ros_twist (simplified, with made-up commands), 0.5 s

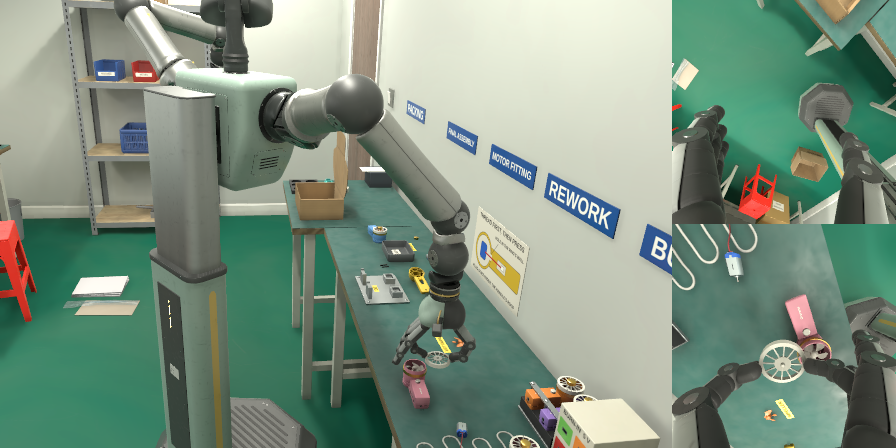R 71 -663 83, 0 -1 -100, -53 85 -1, 43, tips 0 -32 129, 23 82 144, 0 28 131, -23 79 145. L 313 463 376, 0 0 -100, 0 -100 0, 126, tips 0 76 145, 23 -74 147, 0 -74 147, -23 -74 147. Base. Camera -759 -1164 727, 67 65 -35, 71 -71 4

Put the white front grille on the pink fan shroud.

right_twist: {linear: {x: -0.017, y: 0.087, z: -0.011}, angular: {x: -0.01, y: -0.01, z: 0.50}}
right_gripper: {position: 0.028}
right_thumb: {thumb_x: 0.000, thumb_y: 0.000, thumb_z: 0.000}
right_index: {index_x: 0.000, index_y: 0.000, index_z: 0.000}
right_middle: {middle_x: 0.000, middle_y: 0.000, middle_z: 0.000}
right_ring: {ring_x: 0.000, ring_y: 0.000, ring_z: 0.000}
left_twist: {linear: {x: -0.001, y: 0.001, z: 0.000}, angular: {x: 0.00, y: 0.00, z: 0.00}}
left_gripper: {position: 0.126}
left_thumb: {thumb_x: 0.000, thumb_y: 0.000, thumb_z: 0.000}
left_index: {index_x: 0.000, index_y: 0.000, index_z: 0.000}
left_middle: {middle_x: 0.000, middle_y: 0.000, middle_z: 0.000}
left_ring: {ring_x: 0.000, ring_y: 0.000, ring_z: 0.000}
cmd_vel: {linear: {x: 0.000, y: 0.000}, angular: {z: 0.000}}
